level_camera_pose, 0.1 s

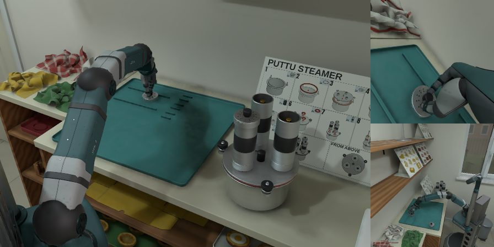R -153 745 1348, 0 100 0, 22 0 98, 7, tips 15 30 124, 16 60 125, 6 44 72. Base. Camera 781, -1 56 83, 100 2 0
R462686587500600500522500598007t500500500i500500500m500500500 B500500500

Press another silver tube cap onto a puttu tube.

R462684586500600500522500598000t501512496i502489496m500500497
